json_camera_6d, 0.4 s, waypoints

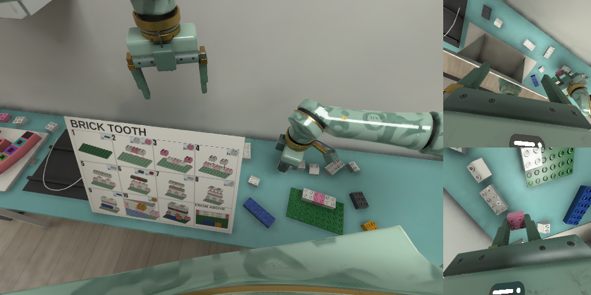R 193 49 625, -1 53 85, -39 78 -49, 30. L -98 -124 432, 0 54 84, 99 -13 8, 110. Base. Head -9 57. Camera 622, 0 -54 -84
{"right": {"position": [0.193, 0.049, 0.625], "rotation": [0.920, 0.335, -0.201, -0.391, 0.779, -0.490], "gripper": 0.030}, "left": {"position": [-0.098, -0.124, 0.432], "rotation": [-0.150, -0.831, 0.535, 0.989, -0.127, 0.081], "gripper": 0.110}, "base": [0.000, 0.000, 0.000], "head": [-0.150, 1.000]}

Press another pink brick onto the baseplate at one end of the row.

{"right": {"position": [0.226, 0.105, 0.596], "rotation": [0.939, 0.293, -0.181, -0.344, 0.787, -0.512], "gripper": 0.000}, "left": {"position": [-0.098, -0.124, 0.433], "rotation": [-0.150, -0.832, 0.534, 0.989, -0.126, 0.081], "gripper": 0.110}, "base": [0.000, 0.000, 0.000], "head": [-0.151, 0.999]}
